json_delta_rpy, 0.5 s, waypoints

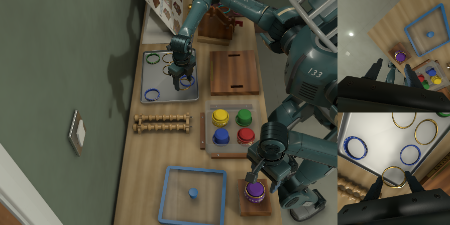R 451 -290 71, 1 0 -100, -91 -40 -1, 62. L 450 309 247, -1 0 -100, 25 -97 0, 60. Base. Camera 816 716 1209, -17 -60 -78, -92 37 -8

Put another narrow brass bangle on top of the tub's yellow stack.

{"right": {"position": {"x": -55.2, "y": 153.7, "z": 21.3}, "rotation": {"roll": 0.2, "pitch": 0.1, "yaw": 0.1}, "grip": 0.52}, "left": {"position": {"x": 0.0, "y": 0.1, "z": -0.2}}}
